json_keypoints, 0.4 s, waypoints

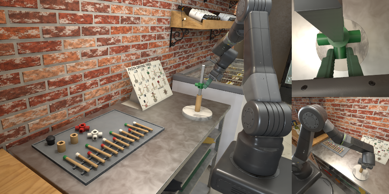R 438 -465 203, 45 5 -89, 10 -99 0, 20. Base. Camera 18 759 577, 54 -76 -35, -81 -59 5
{"arm": {"points": [384.2, -470.3, 309.8, 436.1, -444.7, 202.8, 440.1, -484.4, 202.7]}, "base": [0.0, 0.0, 0.000]}

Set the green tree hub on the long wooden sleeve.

{"arm": {"points": [384.6, -469.7, 264.3, 437.5, -454.1, 157.3, 439.5, -474.0, 157.3]}, "base": [-0.2, -0.2, 0.000]}
